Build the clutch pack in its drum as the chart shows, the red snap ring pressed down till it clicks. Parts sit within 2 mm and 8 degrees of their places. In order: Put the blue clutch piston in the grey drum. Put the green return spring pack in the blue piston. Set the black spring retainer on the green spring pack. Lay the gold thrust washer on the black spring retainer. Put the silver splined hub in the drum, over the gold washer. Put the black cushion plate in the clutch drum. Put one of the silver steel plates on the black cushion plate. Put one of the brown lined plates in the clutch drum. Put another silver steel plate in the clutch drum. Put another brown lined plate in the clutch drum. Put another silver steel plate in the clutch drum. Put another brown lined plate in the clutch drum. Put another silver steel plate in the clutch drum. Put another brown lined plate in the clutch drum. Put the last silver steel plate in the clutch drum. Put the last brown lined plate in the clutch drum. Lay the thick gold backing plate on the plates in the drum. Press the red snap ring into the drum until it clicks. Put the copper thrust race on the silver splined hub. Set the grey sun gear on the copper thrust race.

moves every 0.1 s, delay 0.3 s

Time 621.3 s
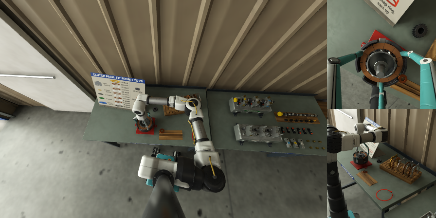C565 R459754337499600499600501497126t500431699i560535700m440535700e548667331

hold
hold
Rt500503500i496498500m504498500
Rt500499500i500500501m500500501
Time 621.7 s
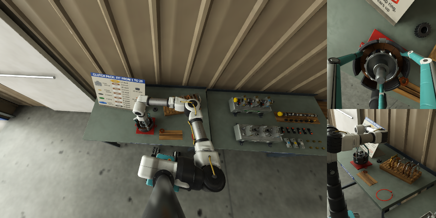C565 R459757337499600499600501497126t500431699i560535700m440535700e547670331

Ri501501500m499500500
Rt500498500i502501500m499501500
Rt500498500i502501500m499501500
Rt500497500i503502500m498502500
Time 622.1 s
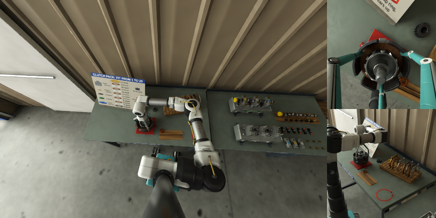C565 R459758338499600499600501497128t500430699i560535700m438536700e547670331

Rt500493500i508505500m494503500
Ri510505499m495502499
Ri509505499
Ri503501499
R499493499i499499500
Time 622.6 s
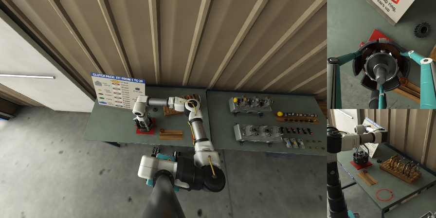C565 R459758338499600499600501497135t500425699i563537700m436538700e547670331

R499481499i497498500
R500463499
R501446500
R504433501
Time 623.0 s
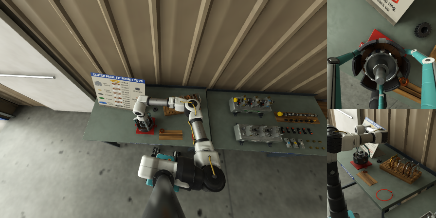C565 R459757337499600499600501497145t500422699i570540699m432539699e548669331

R509427505500499500500
R519429510t500506500i494497500m505497500
R531435518500498500500t500511500i489494500m510494500
R544447525500497499500t500512500i488493500m511494500
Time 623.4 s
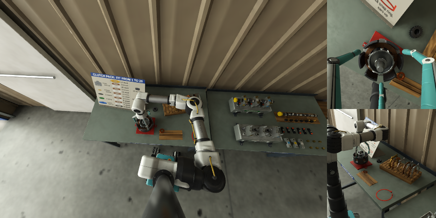C565 R460745338499600499600501497144t500422699i568539699m432539699e549663332

R554461531500497499500t500512500i488493500m511494500
R561475535500496499500t500512500i488493500m511494500
R565485537500496499500t500512500i489493500m511494500
R567492538500496499500t500512500i489494500m511494500
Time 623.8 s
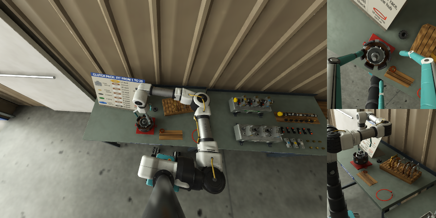C565 R467725342498600499600502499122t500433699i558534699m442533699e557652333

R567496539500496499500t500512500i489494500m511494500
R567497539500496499500t500512500i489494500m510494500
R567498539500496499500t500512500i490494500m510494500
R567498539501496500500t500512500i490494500m510494500
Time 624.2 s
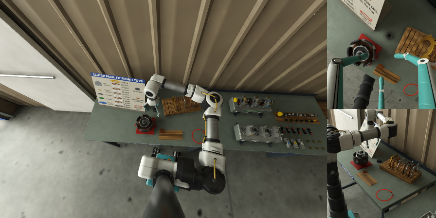C565 R489718355499600499600501503085t500451699i542524699m457525699e577649329

R567498539501496500500t500512500i490494500m510494500
R567497539501496500500t500512500i490494500m510494500
R567497539500496499500t500512500i490494500m510494500
R566497539500496499500t500511500i491495500m510494500
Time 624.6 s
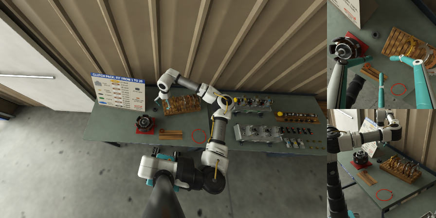C565 R506718365499600499600501507058t500465700i530517699m469518699e586649326

R566497539500496499500t500505500i496498500m504498500
R565500538501496499500t500503500i497498500m504498500
R564504537501496499500t500504499i496498499m504498499
R554518530t500501500i499500500m501499500
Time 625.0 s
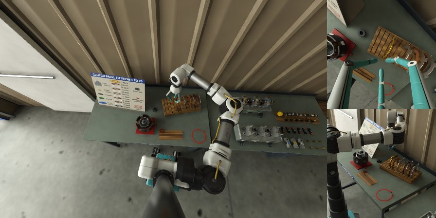C565 R529717379499600499599501512024t500482700i516509699m483510699e598649320

R535539520t500502499i498499499m503498499
R518553510t500505498i494496498m507496498
R506555503t500501501i498499501m502499501
R500548500t500501500i498499500m502499500
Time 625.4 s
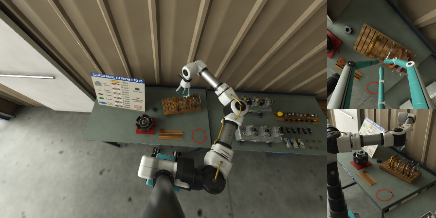C565 R548720389499600500599501515019t500485699i514508699m486508699e602651318

R499539499t500498502i502501502m498501502
R498533499
R498528499t500499501
R498521499
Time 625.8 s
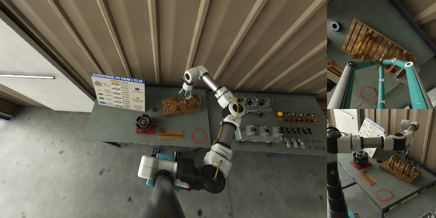C565 R551736391500600500599500516012t500488699i510506698m489506699e601659318

hold
hold
hold
hold
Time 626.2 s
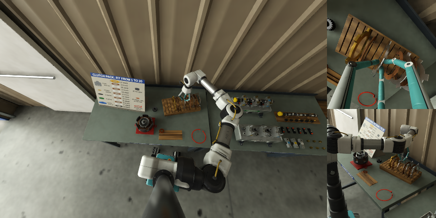C565 R551745391500600500599500516014t500486700i512507700m488507700e601662318

hold
Rt500506500i495497500m505497500
hold
Rt500506500i495497500m506497500
Rt500506500i495497500m506497500
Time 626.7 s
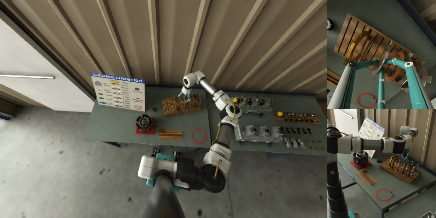C565 R550745391500600500599500516012t500488700i511506700m489506700e601663318

R499494499i495497500
R499484499t500506498i493496497m507496497
R499470499t500511495i487492494m513492493
R499454498t500513495i485491493m515491493
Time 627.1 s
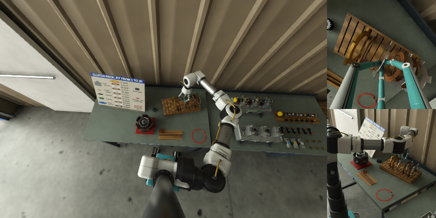C565 R551745391500600500599500516000t500494701i506504700m495504701e601663318

R500449487i486492494
R503456469
R503470449
R502484436
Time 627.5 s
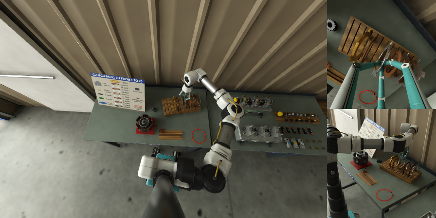C565 R551735390500600500599500515000t500497700i505503700m496503700e602657317

R496495429499501500500
R488501427499502500500e532500473
R479505428499503500500e521501481
R470507431499504500500
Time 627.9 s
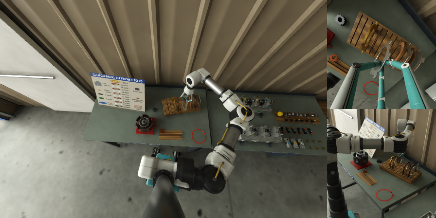C565 R551728375500600501599500515000t500497699i504503700m496503700e613654310

R463508435499504500500
R457510439499505500500
R453511441499505500500
R451511443499505500500
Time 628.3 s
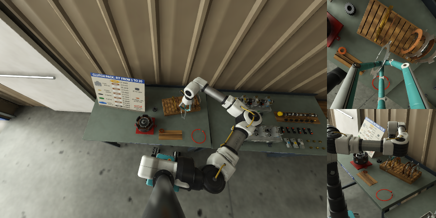C565 R545730357500600501599500513000t500497699i504503700m496503700e618655306

R450511443499505500500
R450511444500505500500
R450511444500505500500e470510522
R450512444500505500500e465511524
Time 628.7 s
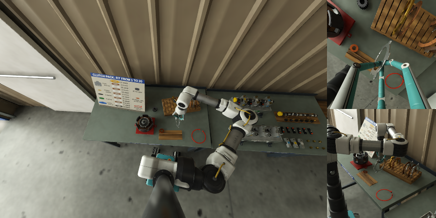C565 R530734337500600500600500507000t500497699i504503700m496503700e613658310

R455515449500505501500e465512521
R464522459
R476525472
R487524484499501500500
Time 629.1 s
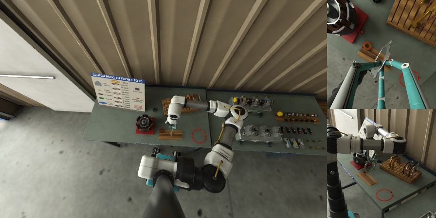C565 R515738321501600500600499502000t500497699i504503700m496503700e603661317

R494518492
hold
hold
hold
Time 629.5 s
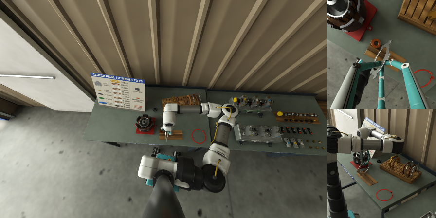C565 R510746314500600500600500500000t500497699i504503700m496503700e598666320

hold
hold
R506501499t500510496
R514502499t500505497i491495495m509494495
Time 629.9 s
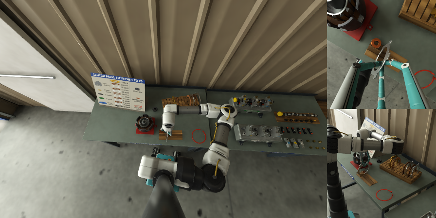C565 R510747314500600500600500500000t500497699i504503700m496503700e598667320

R521504499t500497499i500500498m500499498
R525505499t500492500i506503499m494503499
R528508499t500492500i506503500m494504500
R531511499t500495501
R534517500
